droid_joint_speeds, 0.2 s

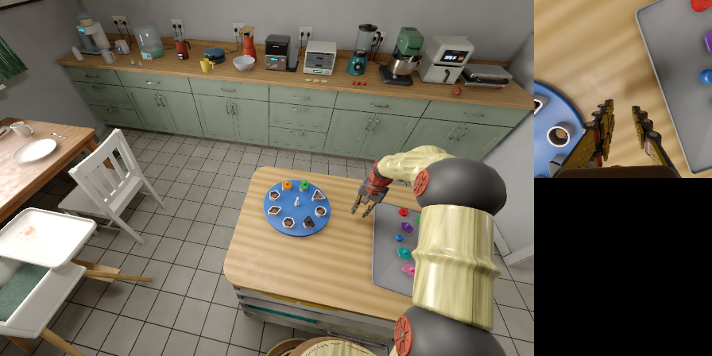R joints 0 30 27 78 1 45 20, 685 8 98, 1 1 -100, -34 -94 -1, 30. Torso joints 307. Base. Camera 54 218 916, 62 22 -75, 33 -94 0

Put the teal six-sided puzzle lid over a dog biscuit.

[0.33, -0.20, 0.10, 0.24, -0.03, -0.15, -0.14, 0.78, 0.000, 0.000, 0.000, 0.00]
